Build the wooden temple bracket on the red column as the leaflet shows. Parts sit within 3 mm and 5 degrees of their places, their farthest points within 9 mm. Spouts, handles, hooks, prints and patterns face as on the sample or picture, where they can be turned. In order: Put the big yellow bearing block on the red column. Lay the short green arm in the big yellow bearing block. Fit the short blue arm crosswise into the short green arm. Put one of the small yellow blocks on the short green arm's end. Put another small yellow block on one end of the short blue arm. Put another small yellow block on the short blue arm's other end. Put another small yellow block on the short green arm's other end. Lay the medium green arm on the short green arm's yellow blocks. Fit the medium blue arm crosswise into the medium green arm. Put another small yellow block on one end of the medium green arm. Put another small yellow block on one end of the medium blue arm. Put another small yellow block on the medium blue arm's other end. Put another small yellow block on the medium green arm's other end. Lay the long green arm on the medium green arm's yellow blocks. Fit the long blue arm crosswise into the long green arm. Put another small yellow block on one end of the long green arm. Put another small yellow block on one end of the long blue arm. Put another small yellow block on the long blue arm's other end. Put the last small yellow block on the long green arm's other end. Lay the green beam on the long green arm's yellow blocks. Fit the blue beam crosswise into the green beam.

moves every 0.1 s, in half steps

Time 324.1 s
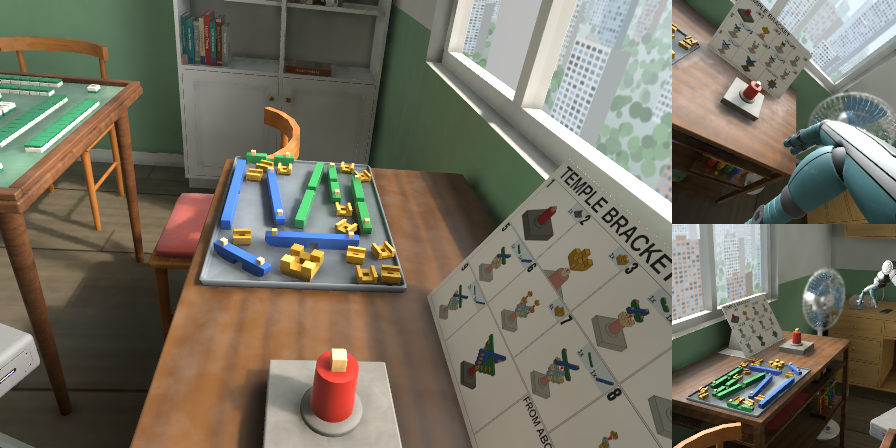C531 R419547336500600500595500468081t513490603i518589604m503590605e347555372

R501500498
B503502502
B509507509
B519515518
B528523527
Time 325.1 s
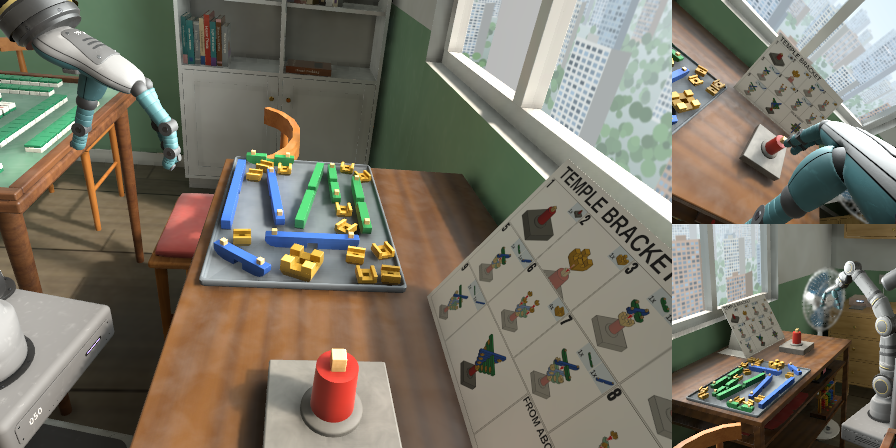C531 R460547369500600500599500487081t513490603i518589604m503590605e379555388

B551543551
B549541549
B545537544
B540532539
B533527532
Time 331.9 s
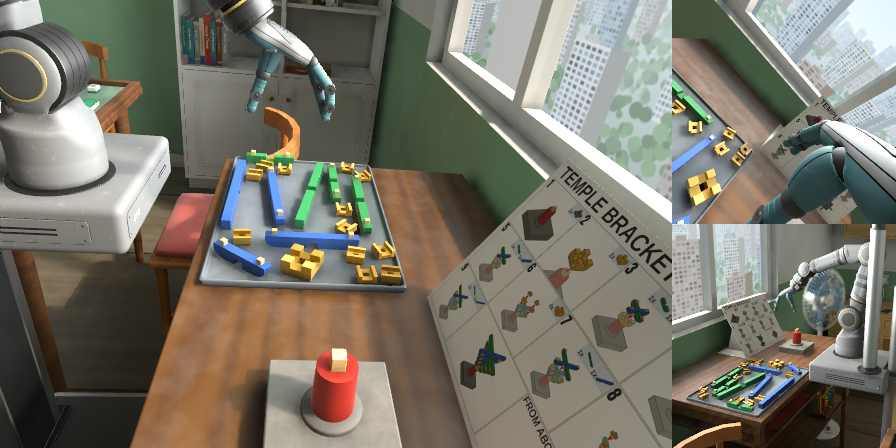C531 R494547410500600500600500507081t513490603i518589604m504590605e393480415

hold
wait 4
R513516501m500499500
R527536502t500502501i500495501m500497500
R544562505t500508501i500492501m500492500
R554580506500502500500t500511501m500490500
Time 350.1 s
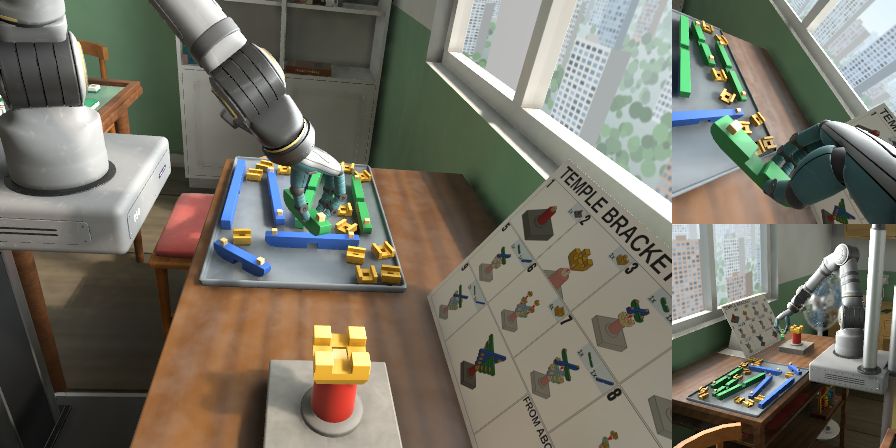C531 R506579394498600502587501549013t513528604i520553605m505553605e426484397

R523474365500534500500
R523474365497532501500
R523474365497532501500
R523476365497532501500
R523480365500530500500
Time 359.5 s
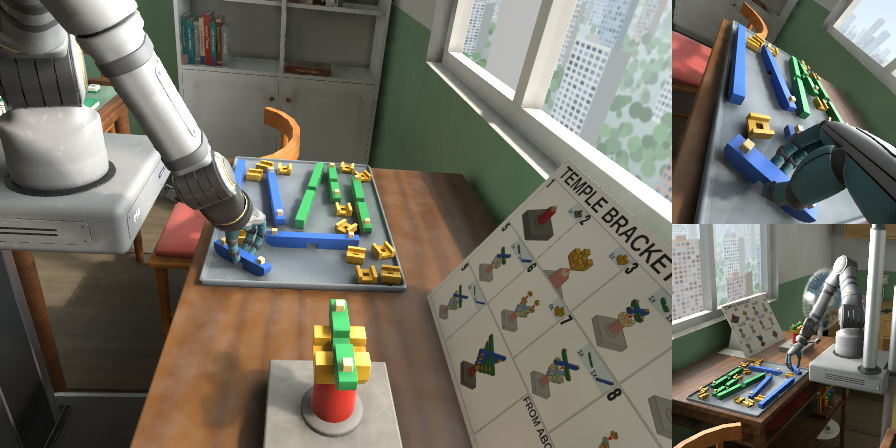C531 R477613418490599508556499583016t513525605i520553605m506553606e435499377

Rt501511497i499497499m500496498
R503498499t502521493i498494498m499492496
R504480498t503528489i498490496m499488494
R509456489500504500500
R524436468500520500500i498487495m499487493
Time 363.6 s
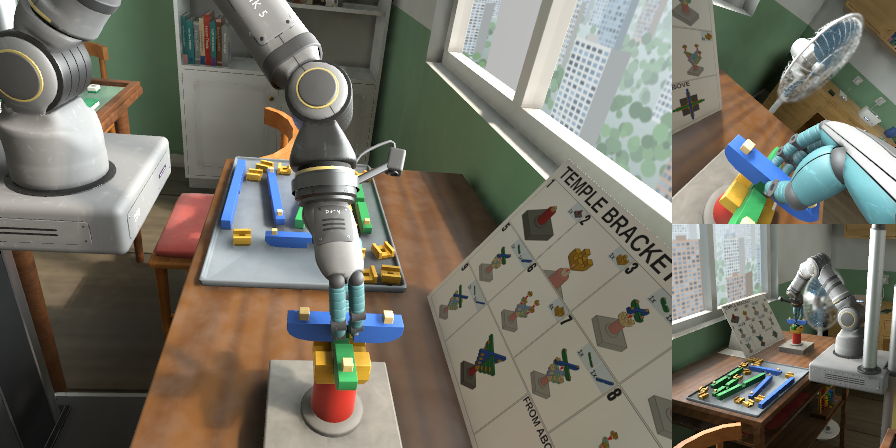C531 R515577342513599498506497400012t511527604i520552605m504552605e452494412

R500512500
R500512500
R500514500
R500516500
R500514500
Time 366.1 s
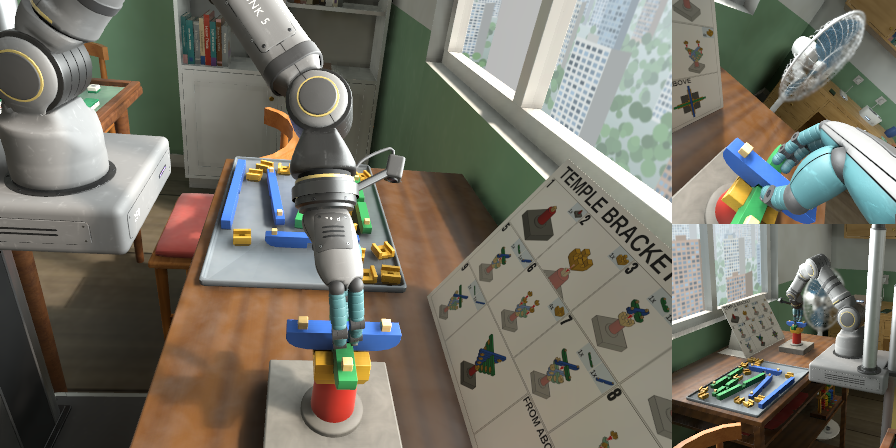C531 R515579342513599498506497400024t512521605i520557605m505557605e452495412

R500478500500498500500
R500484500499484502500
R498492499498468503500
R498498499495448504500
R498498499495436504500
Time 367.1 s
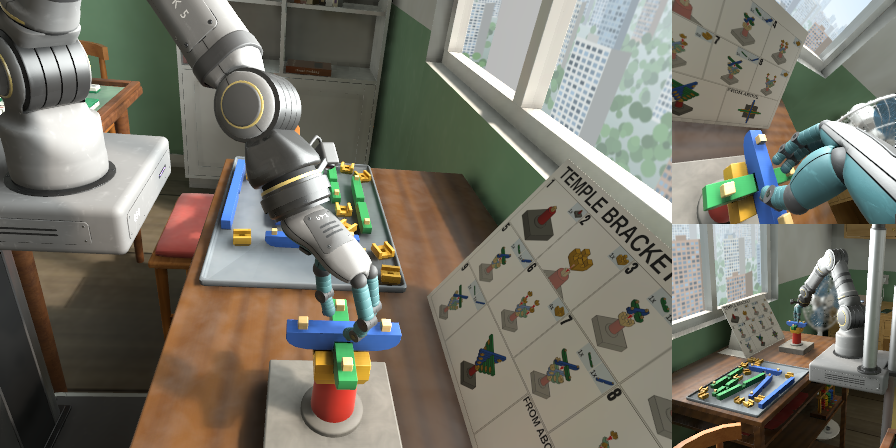C531 R514577342507600501572496430024t512521605i520557605m505557605e438489397

R500498500497428505500
R500498500497428505500
R500498500498428503500
R500498500498426503500e435556401
R498498499496428502500
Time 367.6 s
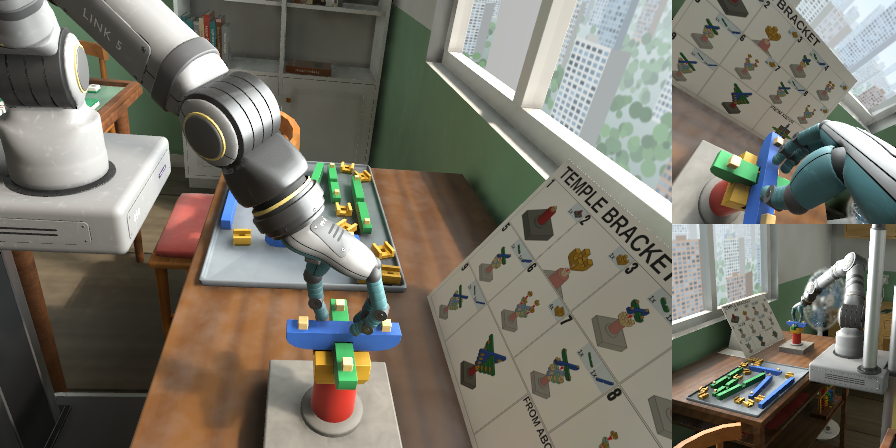C531 R514577342502600500597498477024t512521605i520557605m505557605e424495377

R499498497496434502500
R498500499496446502500
R500502500498464503500
hold
hold
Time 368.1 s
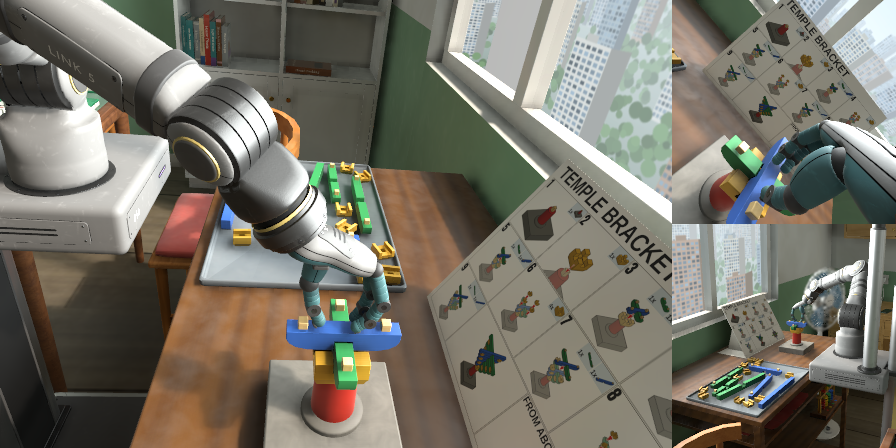C531 R514577342500600498600500508024t512521605i520557605m505557605e419504366

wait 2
R502502501504500500500
R504504500507500500500
R504506500507500500500
R503510499
R502512501502500501500
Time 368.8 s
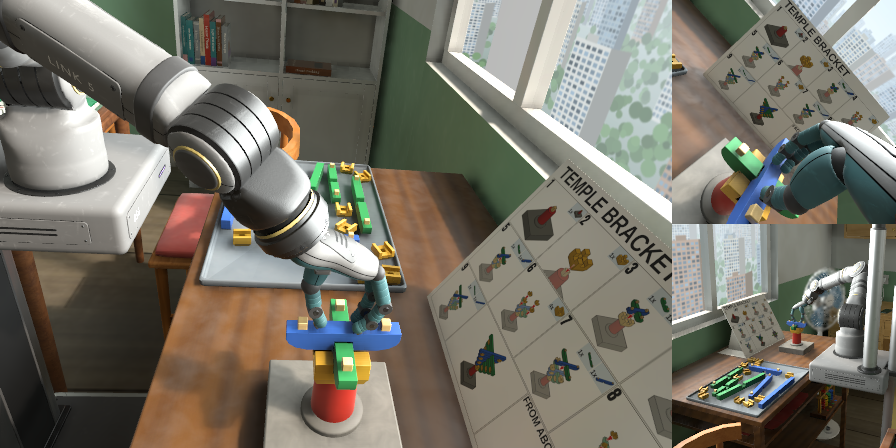C531 R514578342501600502600499508024t512520605i519557605m505557605e420506365

R500514500t500501500i501501500
R502512501
hold
hold
Rm501501501
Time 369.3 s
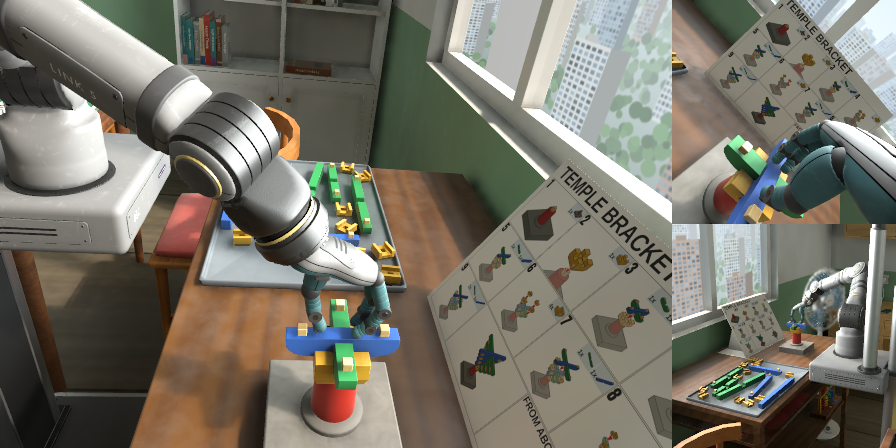C531 R514580342500600502600500508024t513521605i520558605m505557605e420507364

hold
R500500500
R500504500496500500500
R500510500493502500500m499500500
R499514502
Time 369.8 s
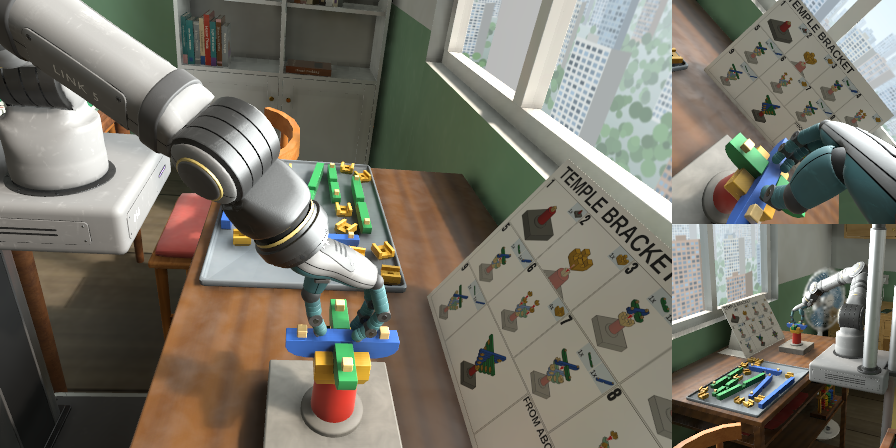C531 R514580342500600500600500507024t513521605i520558605m506558605e420506365

R499516502
R499514502500500500500
R500514500i499500500
Ri499499500m500499500
Rt501499500
hold
Rm501499500
R498518499
R498522499
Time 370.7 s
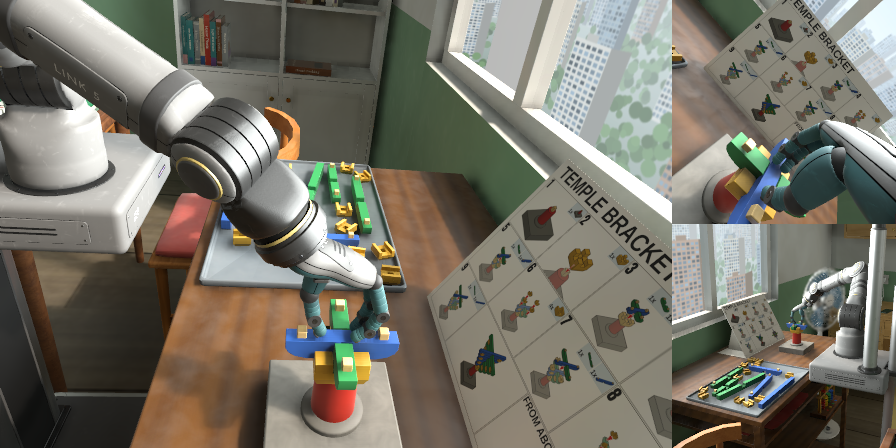C531 R514581342501600499600499507024t512521604i520558605m506557605e420506365

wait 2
R500526500t502499501
R500530500i500499501
Rm500501500
hold
R498532499i501500500
Rt502500501
hold
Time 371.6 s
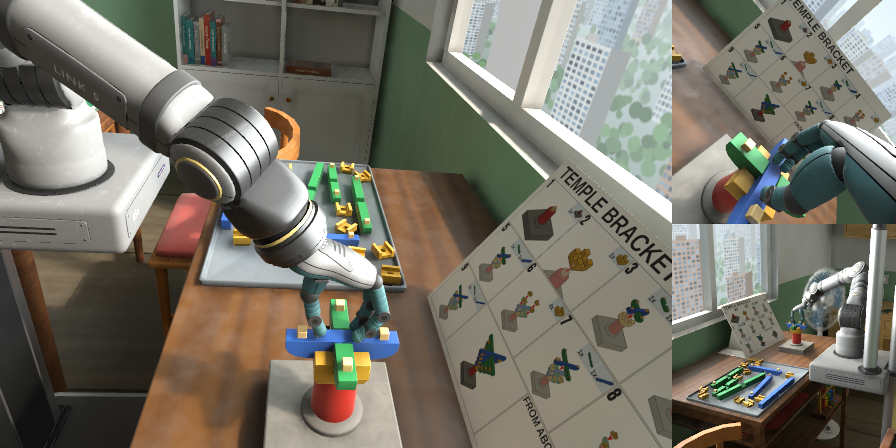C531 R514581342501600499600499507024t513521604i520557605m506558605e421506365

hold
R499536502
R499540502
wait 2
R500520500i499500500
R502500501500500500500
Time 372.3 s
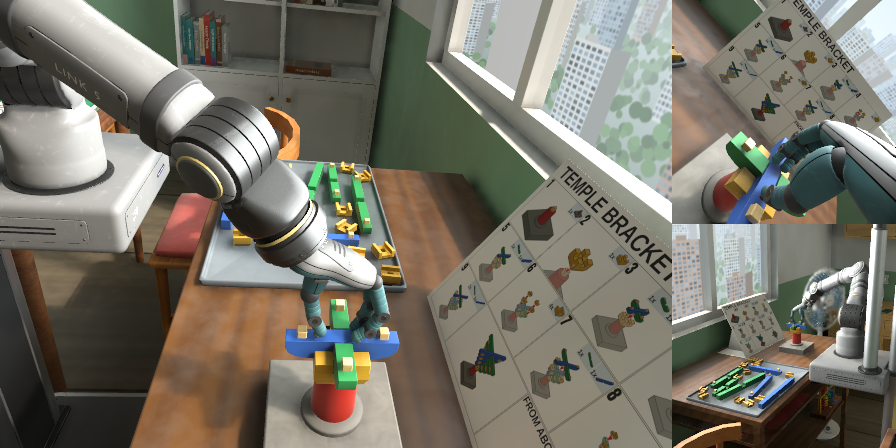C531 R514581342500600499600500507024t513521604i520558605m506558605e421506365

R500482507
R495468520t502496501i500503500m500503500
R485468554501492498500t500491500i500509500m500508500
R476482588501484498500i500508500e466468519
R471500613501478498500t499495499
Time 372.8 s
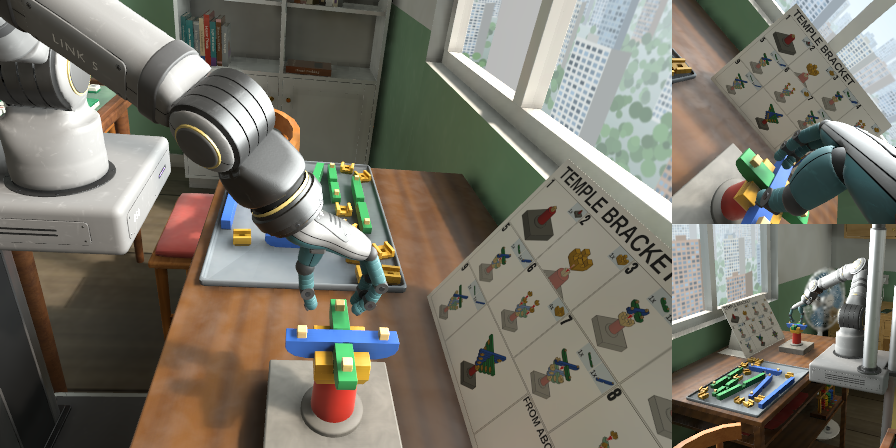C531 R513577347501600499600499509035t514516605i520563605m506563605e417501368

R468510625500474500500
R467516627502472501500
R466520629502468501500
R466522629502466501500
R466522629502466501500
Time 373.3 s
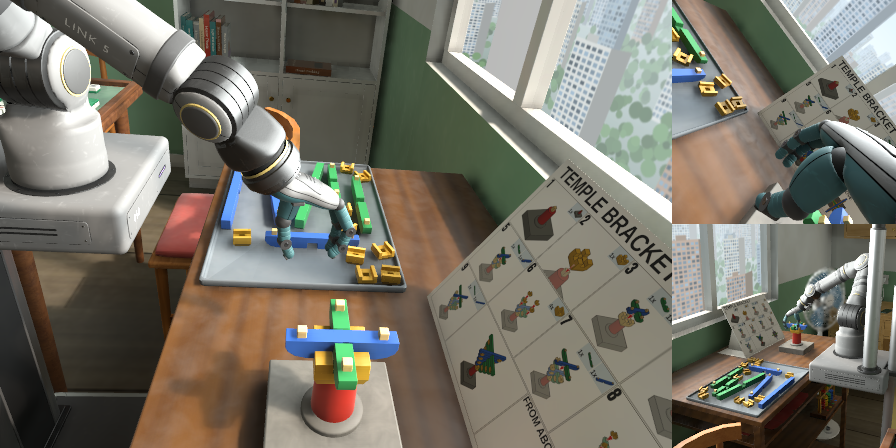C531 R505580377501600499595499531041t513513604i520566605m506566605e412496373

R467522627502464501500
R467524627502464501500
R467524627502462501500
R467524627502462501500
R467524627502460501500
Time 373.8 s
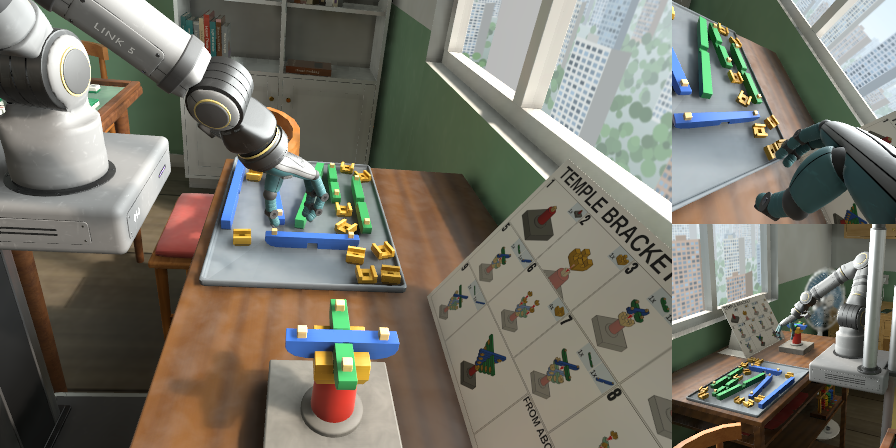C531 R498584401501600500585499553041t513513604i520566605m506566605e413495374

R467524627500460500500
R466524629500460500500
R465522626500460500500
R464522628502460501500
R465522626502462501500
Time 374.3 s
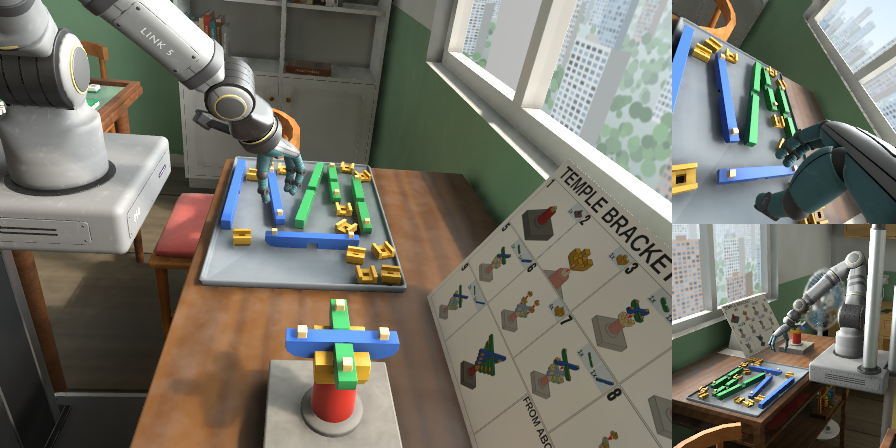C531 R489590432501600500563500578041t513513604i520566605m506566605e423494377

R467524627502462501500
R467524627502462501500
R467524627502462501500
R467522627500464500500
R465522626500464500500
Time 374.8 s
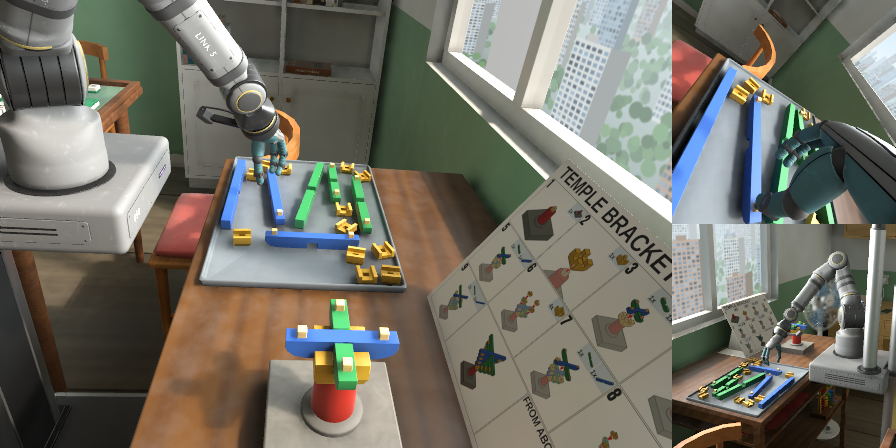C531 R483594456500600500541500591041t513513604i520566605m506566605e441494388

R464524628500466500500
R464524628502468501500
R465524626500470500500
R466526621500472500500
R468526613500474500500
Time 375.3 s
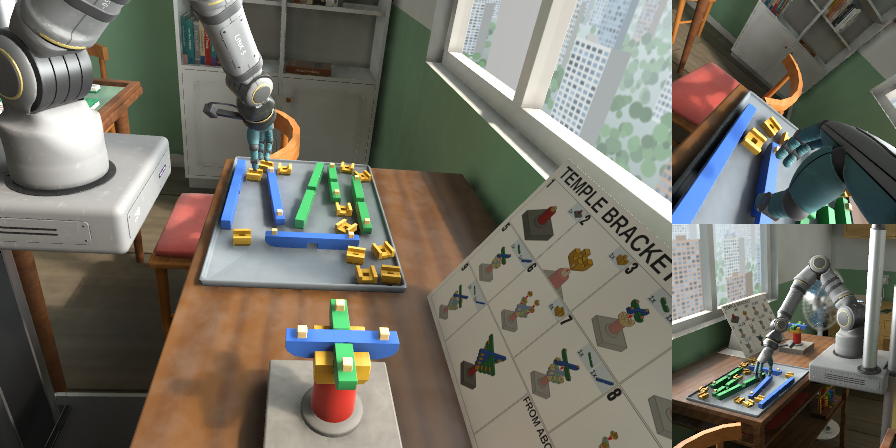C531 R475600486500600500516500599041t513513604i520566605m506566605e455497408

R472526595502480501500
R480522569500486500500
R488514540500492500500
hold
R500500504
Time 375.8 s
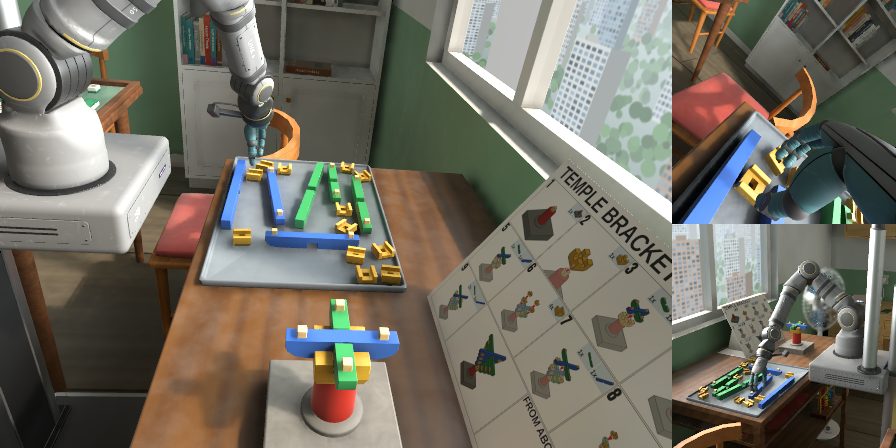C531 R470604500499600499506501600041t513513604i520566605m506566605e459501421

hold
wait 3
R500498496
hold
hold
hold
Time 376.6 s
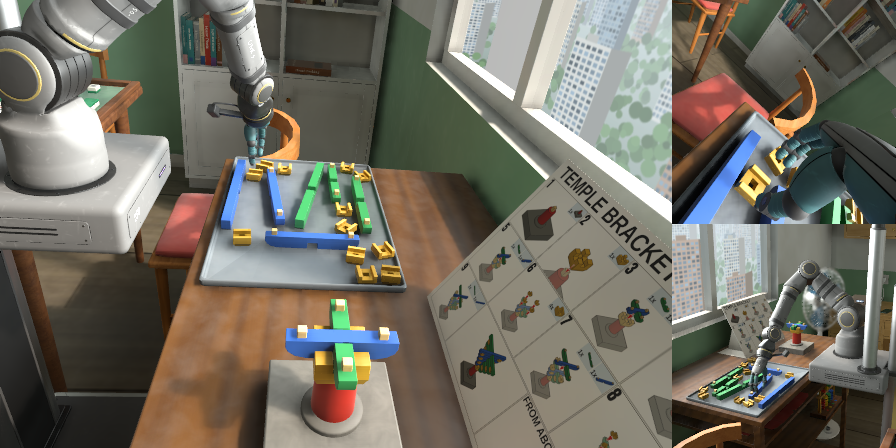C531 R470604500499600500506500600041t513513604i520566605m506566605e459501421

hold
R501516498501498498500
R503534499
R503548499
R503550499t499503500i500497500m499497500
R501540498t499505500i500495500m499495500
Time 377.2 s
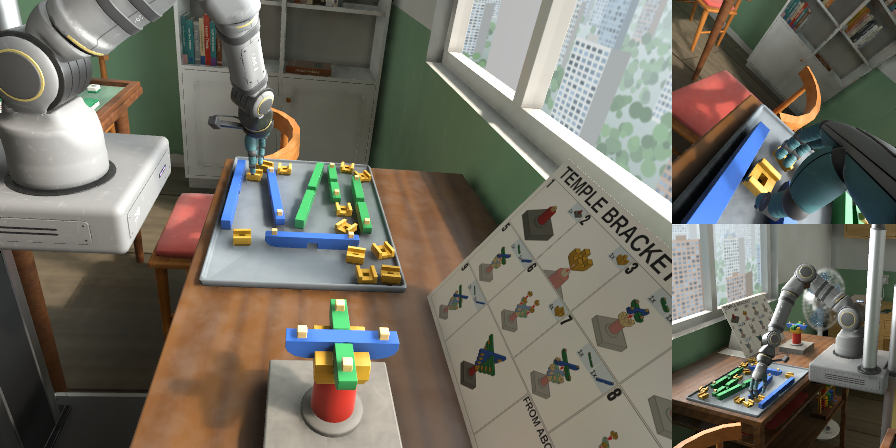C531 R471611501500600500505500600040t513513604i520566605m506565605e462505423

R501528498t500505500m500495500
Rt500505500i500495500m500495500
Rt500504500i500495500m500495500
Rt500499500i500495500m500495500
Rt500503499i500499499m500499499
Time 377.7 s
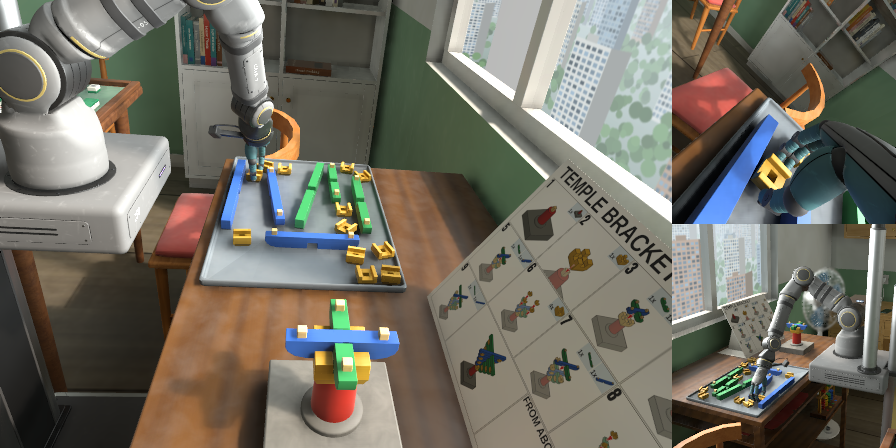C531 R471615501500600500505500600030t513517605i520559606m505559606e464508425

Rt501508498i500499499m500499499
R501496498t501514497i500498499m500498498
R502476497t501512498i500496500m500496499
R506454490502502501500t501510498i499495499
R519434467502510501500i499494499m500494499
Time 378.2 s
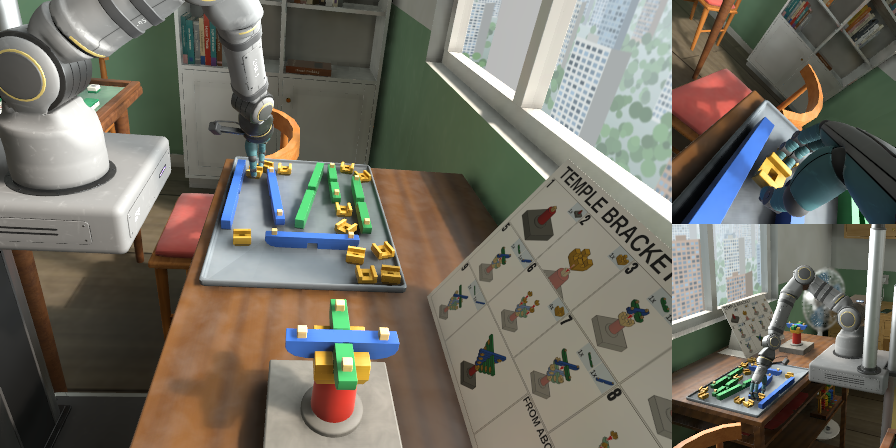C531 R471612500500600500505500600028t513520604i520560605m506560605e462506423

R537428441502520501500
R555434414500530500500
R564444399500536500500
R568456392500540500500
R572464389500542500500
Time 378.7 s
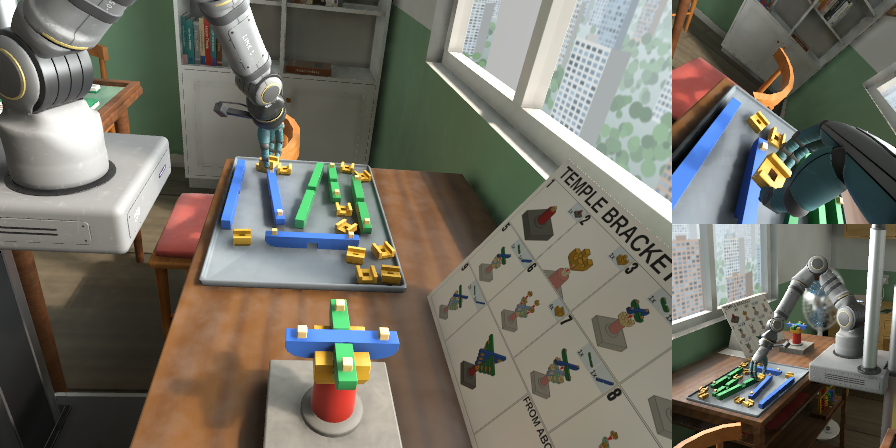C531 R482598483500600501526499597028t513519604i520560605m506559605e454497406

R573470388499544502500
R570474388499546502500
R569476390500546500500
R567478393500546500500
R569480394500546500500
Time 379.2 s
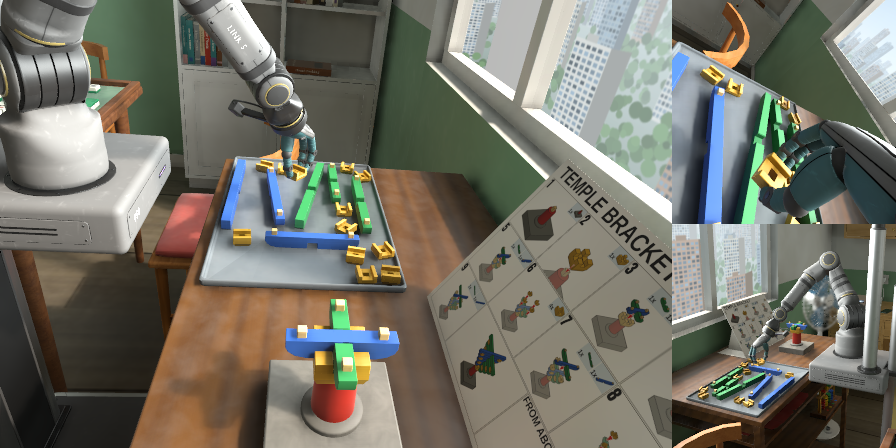C531 R497593460500600501556499583028t513519604i520560605m506559605e444493395

R566480395500546500500
R565480394500546500500
R561478392500546500500
R556480389500546500500
R553478385500546500500
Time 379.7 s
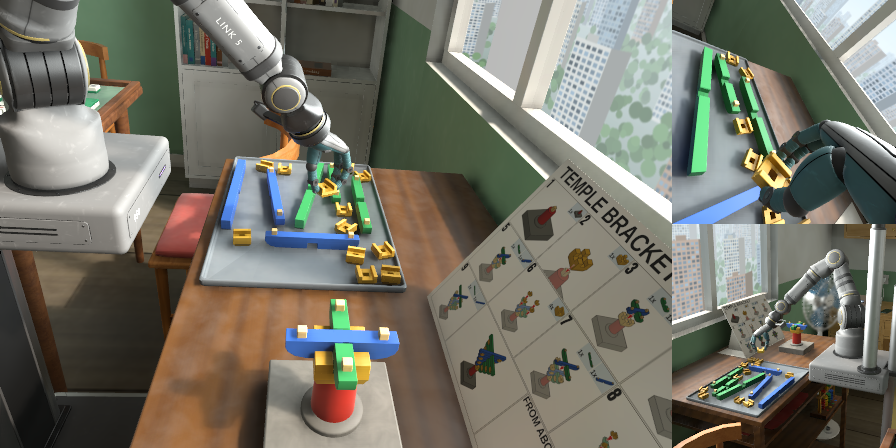C531 R511588437500600501581499559028t513519604i520560605m506559605e438491392

R548478380498546499500
R542476376498546499500
R536474372498546499500
R530474369500544500500
R525474366500540500500
